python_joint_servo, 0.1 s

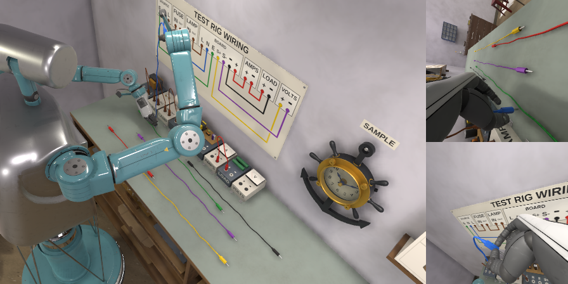R joints 99 17 -46 87 73 -75 92, 547 46 513, -9 87 -49, 99 0 -16, 1, tips 17 34 106, 19 56 108, 6 44 64. L joints 58 36 -60 85 89 -55 -89, 548 116 52, 47 -14 -87, 33 94 2, 13, tips 15 -27 125, 15 -66 125, 7 -44 75. Torso joints 297. Base. Camera -82 -793 1136, 52 44 -73, 74 -65 13
right.servo_j([1.722, 0.298, -0.809, 1.520, 1.279, -1.310, 1.600])
right.gripper.move(0.001)
right.move_thumb(0.017, 0.034, 0.106)
right.move_index(0.019, 0.056, 0.108)
right.move_middle(0.006, 0.044, 0.064)
left.servo_j([1.017, 0.635, -1.055, 1.484, 1.551, -0.968, -1.545])
left.gripper.move(0.013)
left.move_thumb(0.015, -0.027, 0.125)
left.move_index(0.015, -0.066, 0.125)
left.move_middle(0.007, -0.044, 0.075)
torso.move(0.297)
base.move(0.000, 0.000, 0.000)

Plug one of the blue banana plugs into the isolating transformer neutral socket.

right.gripper.move(0.000)
right.move_thumb(0.018, 0.038, 0.104)
right.move_index(0.019, 0.053, 0.106)
left.servo_j([1.013, 0.620, -1.056, 1.457, 1.549, -0.961, -1.563])
left.move_index(0.015, -0.065, 0.125)
left.move_middle(0.006, -0.044, 0.075)
